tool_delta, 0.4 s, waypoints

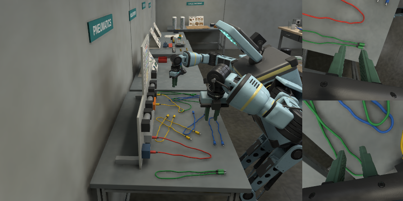R 172 662 1795, -2 100 7, -50 5 -87, 26. L 242 481 902, 0 97 25, 100 1 -1, 26. Base. Camera 761, -1 40 91, 100 2 0

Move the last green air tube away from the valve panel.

R565558495495519575500 L500500501 B500500500
